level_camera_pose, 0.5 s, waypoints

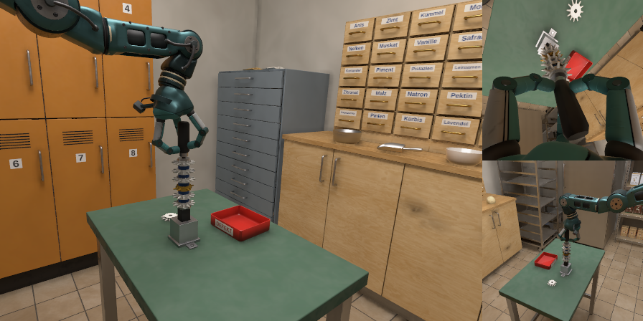R -133 146 710, 21 96 20, 69 -29 67, 24, tips 0 -22 135, 18 10 134, -16 9 133. Base. Camera 391, 1 23 97, 100 -4 0
R467537427521596520569471567024t500500500i500500500m500500500 B500500500

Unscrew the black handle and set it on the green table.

R465537428489596527465471589009t500514491i484489487m515491488
